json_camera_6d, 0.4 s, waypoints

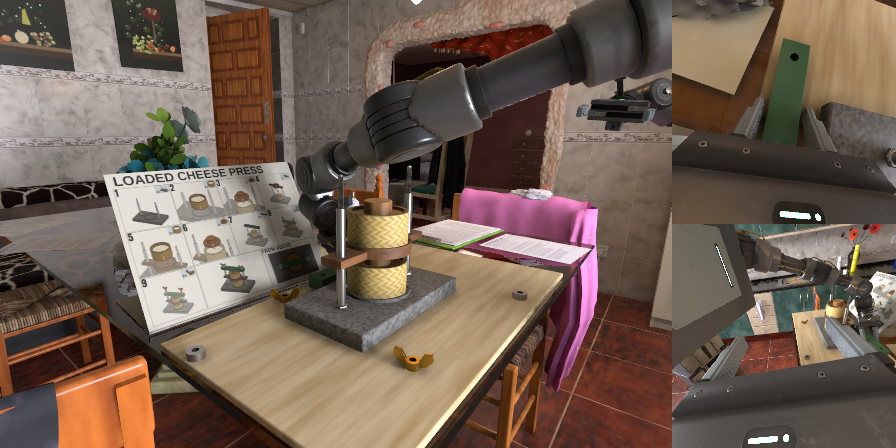R 603 -241 852, -65 28 -71, -76 -24 61, 110. L 58 93 945, 43 60 67, 77 14 -62, 54. Base. Camera 337, -1 -97 -23
{"right": {"position": [0.603, -0.241, 0.852], "rotation": [0.001, -0.931, -0.364, -0.760, -0.237, 0.605], "gripper": 0.110}, "left": {"position": [0.058, 0.093, 0.945], "rotation": [0.468, -0.785, 0.407, 0.771, 0.139, -0.621], "gripper": 0.054}, "base": [0.000, 0.000, 0.000]}

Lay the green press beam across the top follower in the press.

{"right": {"position": [0.602, -0.241, 0.852], "rotation": [0.001, -0.931, -0.364, -0.760, -0.238, 0.605], "gripper": 0.110}, "left": {"position": [0.057, 0.092, 0.945], "rotation": [0.467, -0.785, 0.407, 0.771, 0.136, -0.621], "gripper": 0.030}, "base": [0.000, 0.000, 0.000]}
